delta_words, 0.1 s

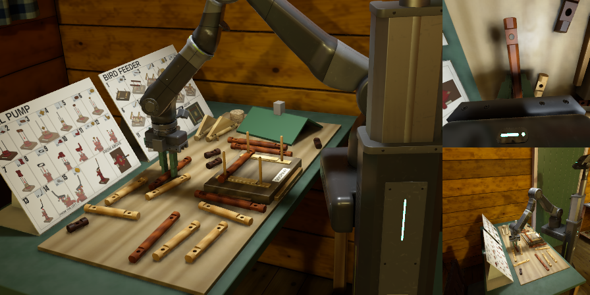R -183 641 1371, 0 100 0, 89 0 -46, 19. Base. Camera 669, -2 39 92, 100 6 0

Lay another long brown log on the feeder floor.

R up 7 tipaway 0 close 3 B500500500
